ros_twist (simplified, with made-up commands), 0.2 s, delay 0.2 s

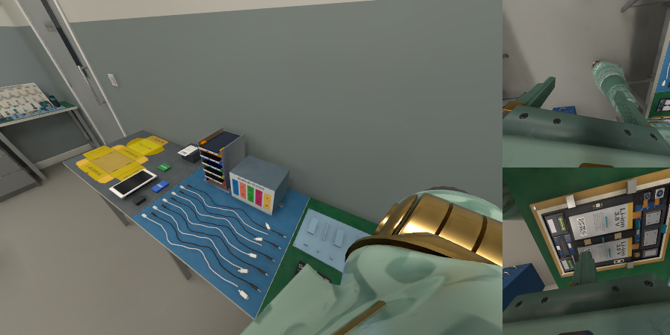R -113 -360 949, 0 0 -100, 36 -93 0, 0. L 299 398 1288, 0 0 -100, 0 -100 0, 110. Base. Camera 81 -53 1657, 62 -48 -62, -62 -79 0

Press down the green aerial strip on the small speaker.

right_twist: {linear: {x: -0.041, y: 0.036, z: -0.026}, angular: {x: 0.00, y: 0.00, z: 0.00}}
right_gripper: {position: 0.000}
left_twist: {linear: {x: 0.000, y: 0.000, z: 0.000}, angular: {x: 0.00, y: 0.00, z: 0.00}}
left_gripper: {position: 0.110}
cmd_vel: {linear: {x: 0.000, y: 0.000}, angular: {z: 0.00}}
